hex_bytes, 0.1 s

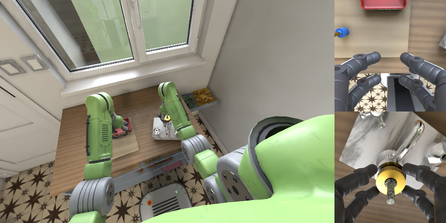R 1 684 451, 0 100 0, -84 0 -54, 34, tips 18 -25 147, 18 25 147, -18 24 147, -18 -24 147. L -260 613 304, 0 100 0, 95 0 32, 26, tips 18 21 147, 18 -21 147, -18 -21 147, -18 21 147. Base. Camera 804, 0 81 59, 100 0 0

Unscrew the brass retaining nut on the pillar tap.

7FC7FE8098077F6A9BBBA800800800800800800800800800800800800800800800800800800CC2800800800800800800800800800800800800800800800
